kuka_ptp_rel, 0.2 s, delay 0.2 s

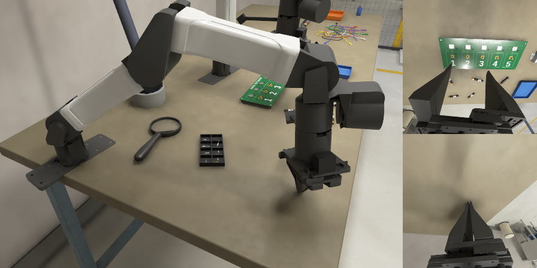R joints 23 55 48 69 100 66, 520 -90 13, 20 -10 -98, 68 73 6, 2. L joints 14 -1 109 74 92 15, 265 241 107, -3 4 -100, -1 100 4, 75. Camera 633 -535 436, -51 64 -57, 79 62 -2

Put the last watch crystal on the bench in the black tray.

R: PTP_REL {A1 0.28, A2 -1.63, A3 0.45, A4 1.96, A5 -0.07, A6 0.82}
R: GRIP(1.7)
